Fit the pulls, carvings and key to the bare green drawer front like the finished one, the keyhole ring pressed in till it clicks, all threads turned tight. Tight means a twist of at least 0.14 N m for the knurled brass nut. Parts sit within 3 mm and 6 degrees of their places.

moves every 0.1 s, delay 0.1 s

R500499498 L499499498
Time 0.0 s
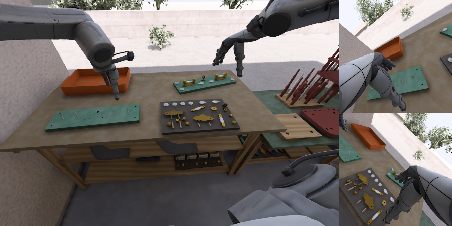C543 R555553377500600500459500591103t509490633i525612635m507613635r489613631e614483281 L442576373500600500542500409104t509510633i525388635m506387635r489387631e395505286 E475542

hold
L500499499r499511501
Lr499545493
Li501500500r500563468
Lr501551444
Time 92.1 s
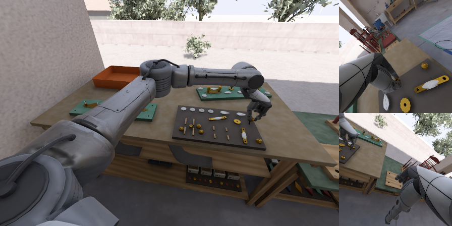C539 R651555270500600500549500587103t509490633i525612635m507613635r489613631e609485166 L596601369500600500401500517001t517462634i517437636m507451568r488454560e486545354 E529539

L491483501t500490497
L477479504t500490497e480487506
L462481507500500499500t500491497e464486510
L450488509t500491497
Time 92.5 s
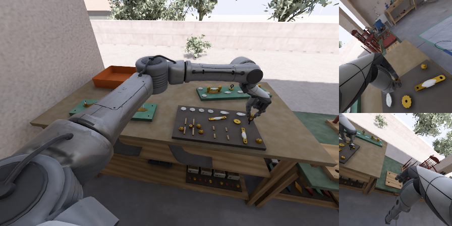C539 R651555270500600500549500587103t509490633i525612635m507613635r489613631e609485166 L590594370500600500401500516001t517462634i517437636m507451568r488454560e477540357 E529539

L444494510t500491497
L442498511t500490497
L443499511500499500500t500490498e450498504
L443500511t500491498e448497500
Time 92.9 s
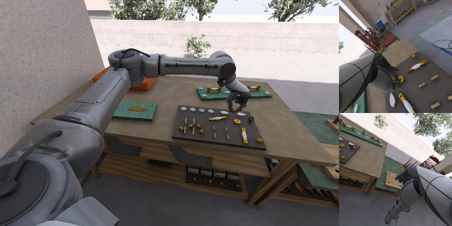C539 R652555270500600500549500587103t509490633i525612635m507613635r489613631e609485166 L567592374501600501401501516001t517462634i517437636m507451568r488454560e454538360 E529539

L443499510t500490497e450498497
L442500510t500490497e452501495
L442500511t500490497e453499492
L442500511t500491497i502510497e456497490
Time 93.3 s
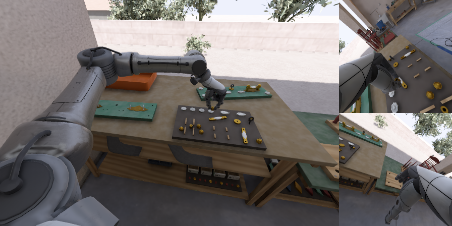C539 R652555270500600500549500587103t509490633i525612635m507613635r489613631e610485166 L544592379502600501401502515001t517462634i517437636m507451568r488454560e432537358 E529539

L443500511t500491497
L443500510499500500500t500491497
L443500510499499500500t500491497
L443500511t500490497
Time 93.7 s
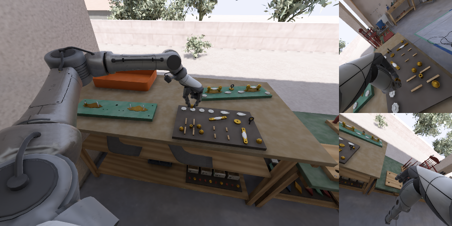C539 R652555270500600500549500587103t509490633i525612635m507613635r489613631e610485166 L520592384502600501401502515002t517462634i518437636m507451568r488454560e413536351 E529539

L443500511t500490497e465495481
L443499511t500490497e468492480
L443499511500500500500t500491497
L443499510t500491497
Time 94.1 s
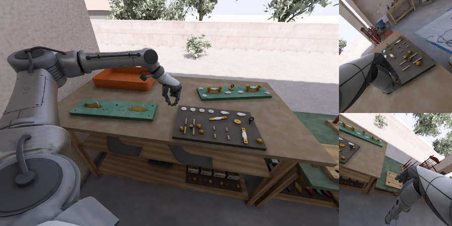C539 R652555270500600500549500587103t509490633i525612635m507613635r489613631e610485166 L496592388502600501401502514001t517462634i518437636m507451568r488454560e398534343 E529539

L443500510t500490497
L444500511t500490497
L444499511499499500500t500490497
L444499510t500491497
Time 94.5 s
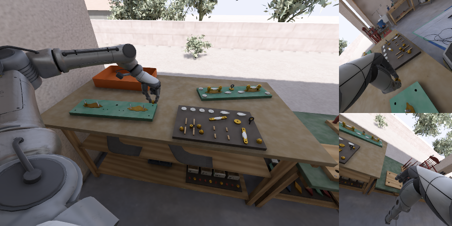C539 R652554270500600500549500587103t509490633i525612635m507613635r489613631e610485166 L472592393503600501401503514001t517462634i518437636m507451568r488454560e388532334 E529539

L444499510t500491497e487493485
L445499510t500491497e490493487
L445499510t500490497
L444500510500500501500t500490497
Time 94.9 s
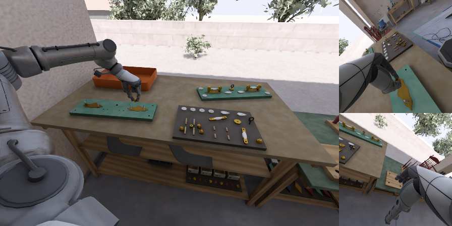C539 R652555270500600500549500587103t509490633i525612635m507613635r489613631e610485166 L448592398503600501401503513002t517462634i518437636m507451568r488454560e383529328 E529539

L445499510t500490497
L445499510500499500500t500491497
L445499510t500491497
L445500510t500491497
